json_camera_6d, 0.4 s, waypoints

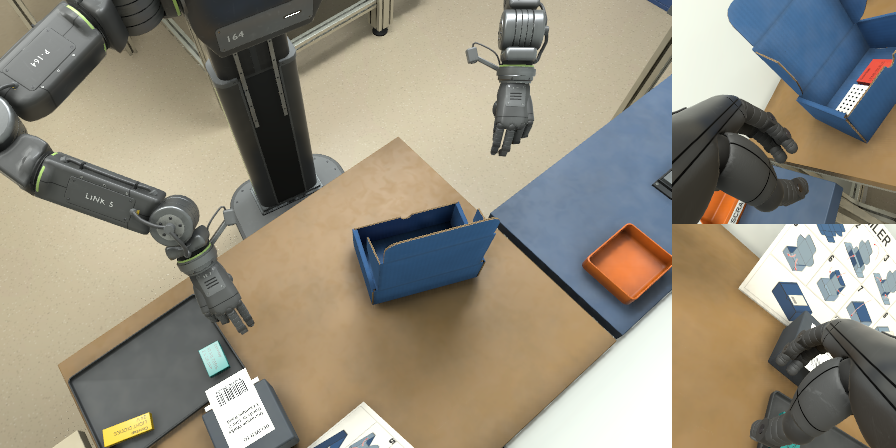R -171 151 875, 13 54 83, 49 69 -53, 52, tips 13 7 105, 20 72 105, 5 71 105, -8 33 55, -18 33 50. L 307 -153 946, 4 62 79, 11 -79 61, 22, tips 13 -22 104, 20 -57 105, 6 -57 106, -8 -34 55, -18 -33 50. Base. Camera 938, -6 -47 -88
{"right": {"position": [-0.171, 0.151, 0.875], "rotation": [0.862, -0.474, 0.181, 0.492, 0.692, -0.528], "gripper": 0.052, "thumb": [0.013, 0.007, 0.105], "index": [0.020, 0.072, 0.105], "middle": [0.005, 0.071, 0.105], "ring": [-0.008, 0.033, 0.055], "little": [-0.018, 0.033, 0.050]}, "left": {"position": [0.307, -0.153, 0.946], "rotation": [-0.993, -0.055, 0.100, 0.105, -0.786, 0.610], "gripper": 0.022, "thumb": [0.013, -0.022, 0.104], "index": [0.020, -0.057, 0.105], "middle": [0.006, -0.057, 0.106], "ring": [-0.008, -0.034, 0.055], "little": [-0.018, -0.033, 0.050]}, "base": [0.000, 0.000, 0.000]}

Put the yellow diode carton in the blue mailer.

{"right": {"position": [-0.291, 0.253, 0.838], "rotation": [0.909, -0.391, 0.142, 0.404, 0.749, -0.525], "gripper": 0.052, "thumb": [0.013, 0.007, 0.105], "index": [0.020, 0.071, 0.105], "middle": [0.005, 0.071, 0.105], "ring": [-0.008, 0.033, 0.055], "little": [-0.017, 0.033, 0.050]}, "left": {"position": [0.307, -0.153, 0.946], "rotation": [-0.994, -0.055, 0.099, 0.105, -0.786, 0.610], "gripper": 0.022, "thumb": [0.013, -0.022, 0.105], "index": [0.020, -0.057, 0.105], "middle": [0.006, -0.057, 0.106], "ring": [-0.008, -0.034, 0.055], "little": [-0.018, -0.033, 0.050]}, "base": [0.000, 0.000, 0.000]}
